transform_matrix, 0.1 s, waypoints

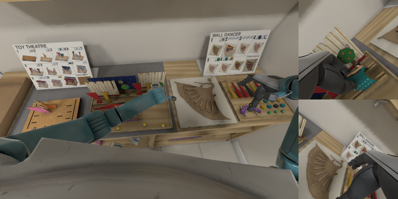R 395 -340 1074, 0 0 -100, 100 0 0, 96, tips 15 -12 123, 21 106 124, 4 106 125. L 511 17 842, 10 2 -99, -97 -21 -11, 1, tips 15 -37 125, 22 -53 126, 4 -54 126. Base. Head 7 60. Camera 100 8 1469, 50 6 -86, 12 -99 0
right matrix: 0.000 1.000 0.000 0.395 1.000 0.000 0.000 -0.340 0.000 0.000 -1.000 1.074; gripper: 0.096; thumb: 0.015 -0.012 0.123; index: 0.021 0.106 0.124; middle: 0.004 0.106 0.125
left matrix: 0.207 -0.973 0.104 0.511 -0.978 -0.206 0.021 0.017 0.001 -0.106 -0.994 0.842; gripper: 0.001; thumb: 0.015 -0.037 0.125; index: 0.022 -0.053 0.126; middle: 0.004 -0.054 0.126
base: 0.000 0.000 0.000
head: 0.121 1.039

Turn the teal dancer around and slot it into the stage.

right matrix: 0.000 1.000 0.000 0.395 1.000 0.000 0.000 -0.339 0.000 0.000 -1.000 1.074
left matrix: 0.208 -0.972 0.112 0.511 -0.978 -0.206 0.026 0.018 -0.002 -0.115 -0.993 0.867; gripper: 0.000; thumb: 0.017 -0.058 0.117; index: 0.020 -0.039 0.120; middle: 0.004 -0.047 0.123
